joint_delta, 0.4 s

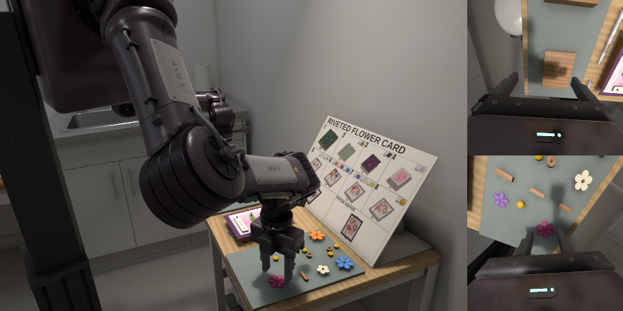R joints -18 47 -15 102 -60 -47 73, 282 -308 43, 0 0 -100, 22 -97 0, 48. L joints 27 17 -35 72 -82 -62 90, 457 124 87, 0 0 -100, -31 -95 0, 110. Torso joints 919. Base. Camera -127 -729 567, 55 75 -37, 79 -61 -6

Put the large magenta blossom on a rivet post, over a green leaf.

R510485476460548503459500
